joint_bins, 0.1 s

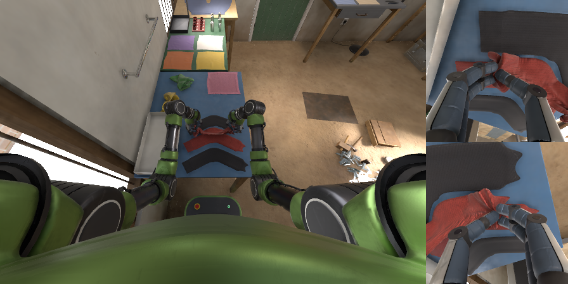R joints -4 12 100 35 -90 125, 554 -124 841, 0 0 -100, -40 -92 0, 0, tips 0 -5 143, 12 7 145, -12 8 145. L joints -6 12 100 32 -87 130, 559 109 841, 0 0 -100, 47 -88 0, 0, tips 0 6 143, 12 -7 145, -12 -8 145. Torso joints 589. Base. Head 0 63. Camera 97 0 1575, 45 0 -89, 0 -100 0

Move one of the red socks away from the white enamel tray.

128 125 129 128 129 127 1 128 128 128 128 128 128 128 128 128 128 125 129 128 129 127 0 128 128 128 128 128 128 128 128 128 128 128 128 128 128 128
